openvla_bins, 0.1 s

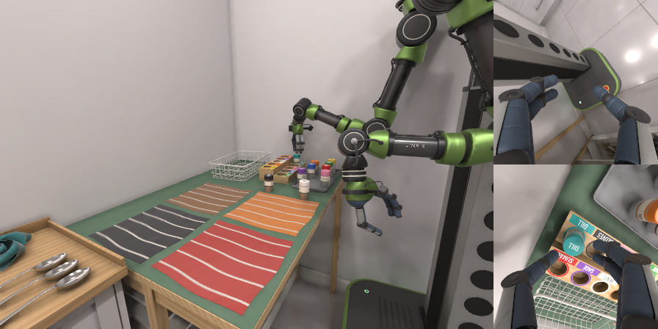R 275 -82 1252, 4 97 25, 12 24 -96, 51, tips 0 -35 145, 12 33 147, -12 33 147. L 380 156 626, 66 74 11, -72 67 -18, 53, tips 0 35 146, 12 -34 146, -12 -34 146. Base. Camera 1127, -4 -97 -25

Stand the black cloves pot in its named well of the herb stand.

120 131 114 128 124 127 103 128 128 128 128 128 128 128 128 128 128 128 128 128 128 128 107 128 128 128 128 128 128 128 128 128 128 128 128
